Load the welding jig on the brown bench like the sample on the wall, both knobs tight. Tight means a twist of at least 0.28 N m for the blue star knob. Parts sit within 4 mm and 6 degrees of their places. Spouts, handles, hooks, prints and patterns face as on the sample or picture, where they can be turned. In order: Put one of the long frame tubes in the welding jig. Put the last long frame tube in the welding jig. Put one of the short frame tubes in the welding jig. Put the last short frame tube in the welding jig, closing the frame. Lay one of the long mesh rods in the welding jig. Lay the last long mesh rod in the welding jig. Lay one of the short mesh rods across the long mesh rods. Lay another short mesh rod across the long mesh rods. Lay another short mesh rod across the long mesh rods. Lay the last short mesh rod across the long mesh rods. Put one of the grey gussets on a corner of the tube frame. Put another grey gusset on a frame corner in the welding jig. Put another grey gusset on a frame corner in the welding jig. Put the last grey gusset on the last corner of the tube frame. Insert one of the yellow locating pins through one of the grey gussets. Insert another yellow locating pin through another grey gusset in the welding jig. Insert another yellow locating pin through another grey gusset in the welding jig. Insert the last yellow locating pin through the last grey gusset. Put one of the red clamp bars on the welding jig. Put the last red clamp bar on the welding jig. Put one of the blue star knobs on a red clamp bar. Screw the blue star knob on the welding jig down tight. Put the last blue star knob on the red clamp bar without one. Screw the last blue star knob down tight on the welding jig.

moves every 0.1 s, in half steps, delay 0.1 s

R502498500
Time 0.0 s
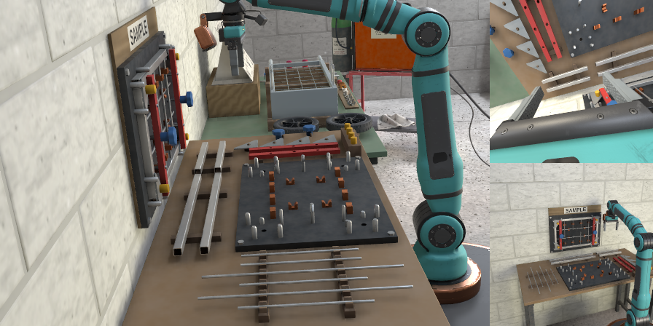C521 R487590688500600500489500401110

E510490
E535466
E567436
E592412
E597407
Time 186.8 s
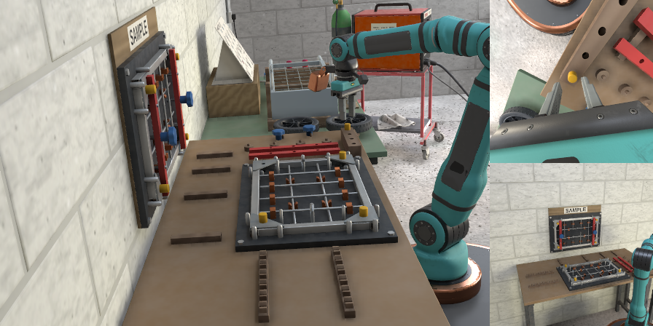C521 R573648740500600500428500430037

R499526496
R499540496
R500546497
R501538499
R501526499
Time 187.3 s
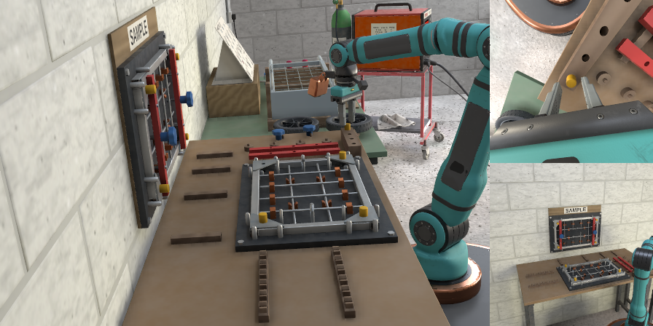C521 R573653740500600500428500430037

hold
R503502500
R503500500
hold
hold
hold
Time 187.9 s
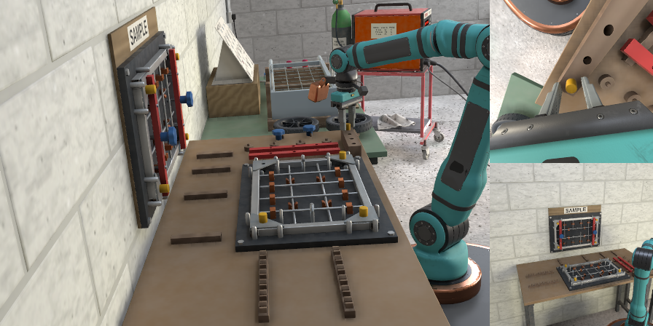C521 R573657740500600500428500430037

R501498499500500500463
hold
hold
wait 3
R503484500
R503468500
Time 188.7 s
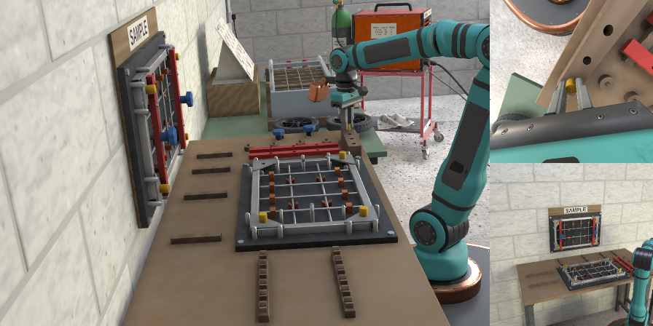C521 R573657740500600500428500430018

R503446500
R503428500
R501414499
R497408497
R480418480500494500500
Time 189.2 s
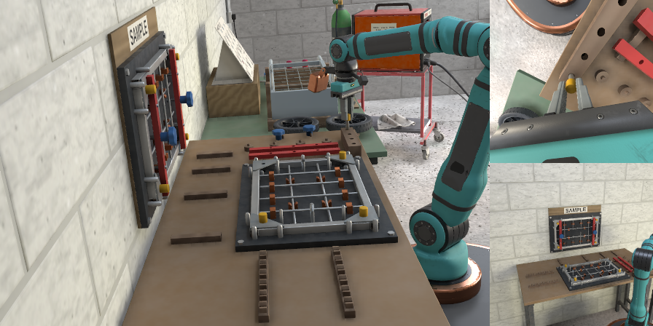C521 R573646740500600500428500430018

R460436461500486500500
R434460436500478500500
R416478417497472500500
R402490405499470501500
R398496400498468501500
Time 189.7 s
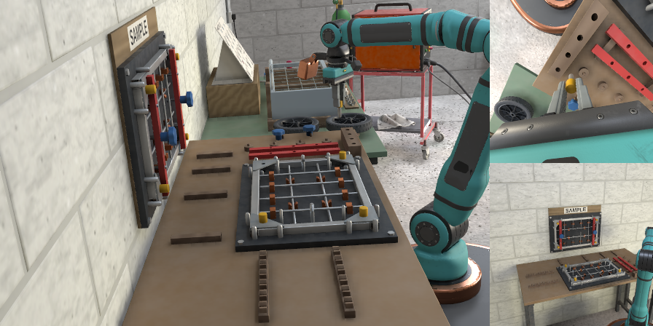C521 R564634731500600501436501424018

R398498400498468501500
R397500399497468502500
R396500400497468502500
R397500400498468501500
R397498400498468501500
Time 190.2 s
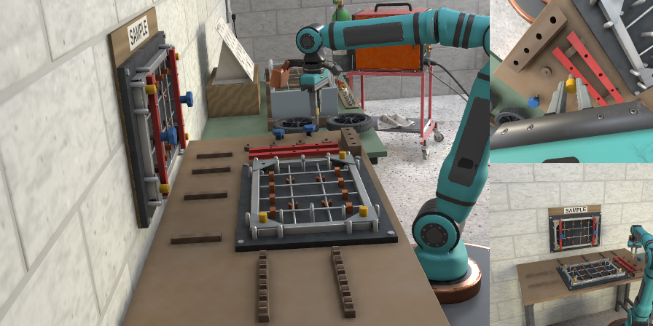C521 R543634711500600500454500411018

R396498398498468501500
R397500399498468501500
R395500399499468503500
R397502399499468502500
R397506400499468502500
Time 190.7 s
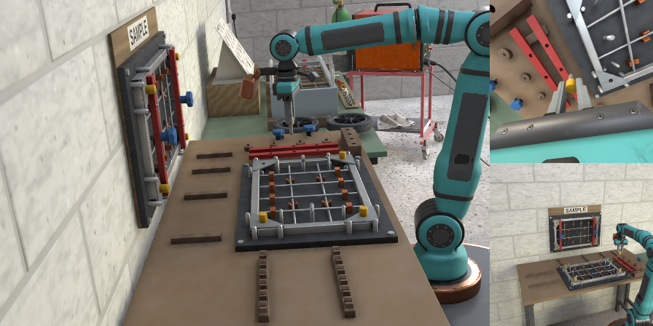C521 R521634691501600501476501403018

R404522407498470500500
R415538418498474500500
R439552442498480500500
R465556464
R487546485
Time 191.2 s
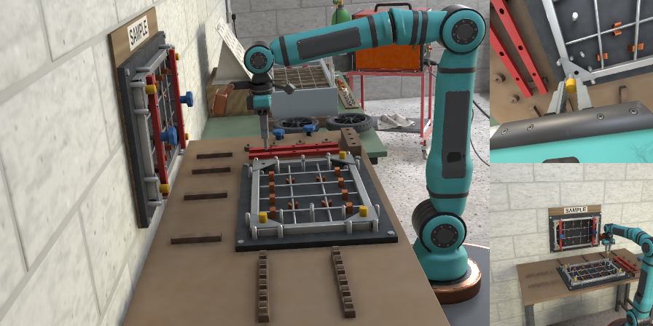C521 R502639673501600500496500400018

R498530494
hold
hold
hold
hold
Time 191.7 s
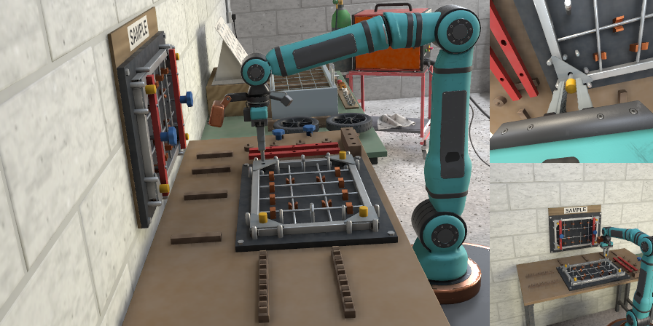C521 R501646671500600500498500400018

R500504502
R500510504500500502500
R500520504
R502522502
R502520500
R502514500
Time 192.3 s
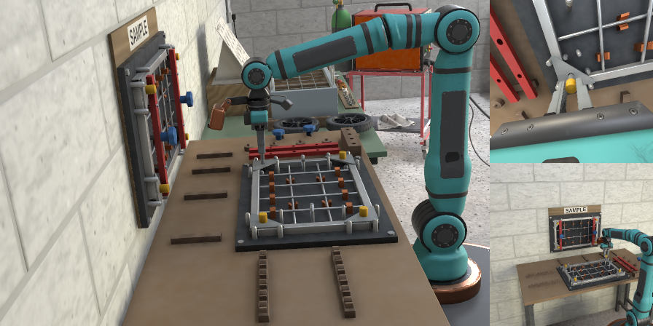C521 R500649672499600500498500400018

hold
hold
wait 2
R500504500
R500510500
R502518500
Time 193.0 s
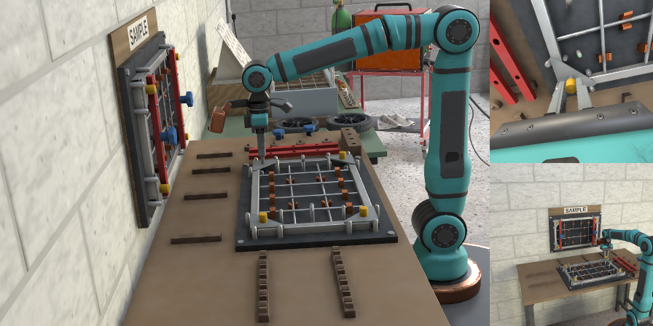C521 R500651672499600500498500400018

R502522500
R502524500
R502522500
R502516500
R502510500
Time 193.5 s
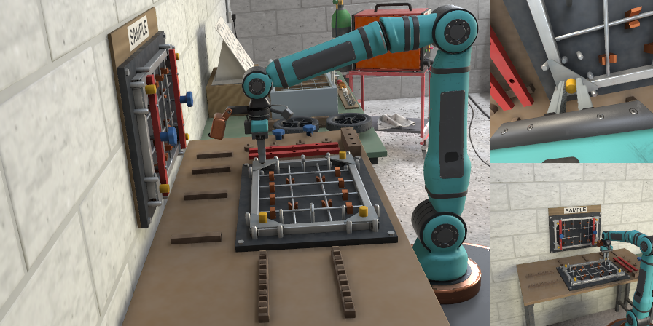C521 R500656672499600500498500400018

hold
hold
hold
R502500500500500500524
hold
hold
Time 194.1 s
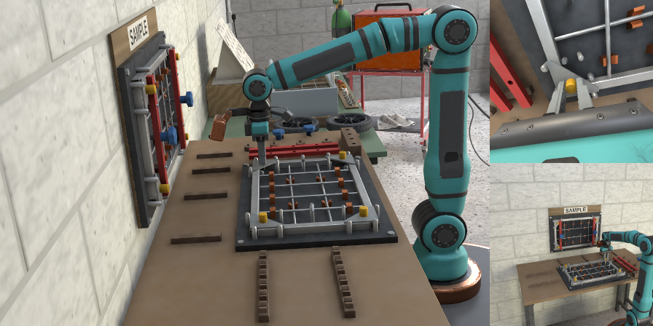C521 R500657671499600500498500400031

hold
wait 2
R502484500
R502468500
R506446506
R512436518
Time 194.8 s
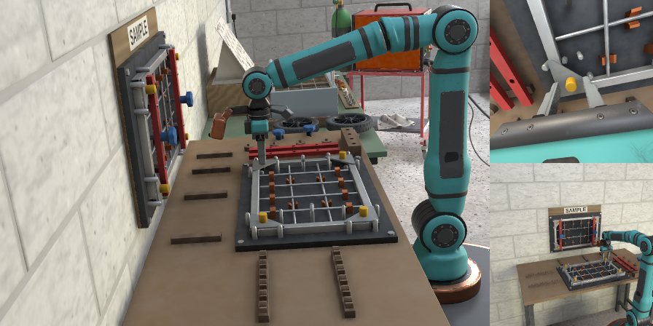C521 R500654671499600500498500400042

R531444549
R550462581
R564482607
R572494619
R575498622
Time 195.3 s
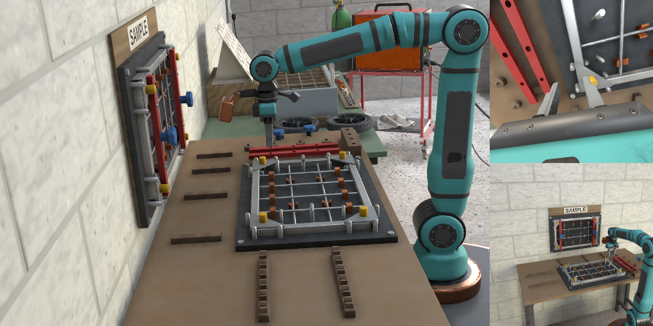C521 R508646685499600499498499400042

R575500622502498498500
R572504619
R566512611
R553526587
R539534562
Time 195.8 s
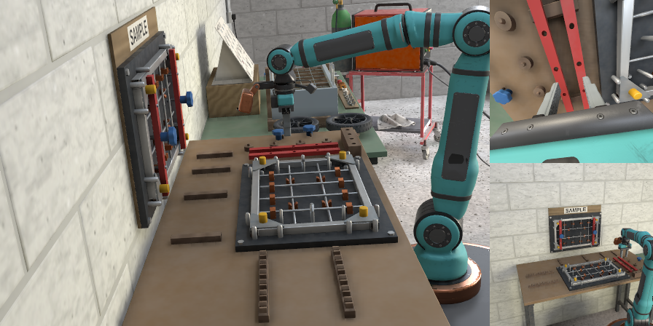C521 R522647709500600499499499400042

R522532532
R510522514
R504510504
hold
hold
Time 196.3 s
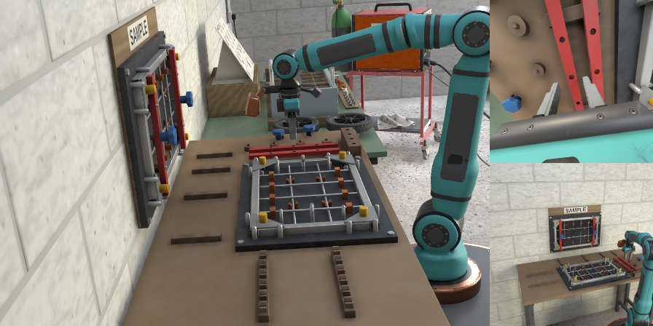C521 R526652715500600500499500400042

hold
R500514498
R500530496
R500550496
R502556498
R502546500
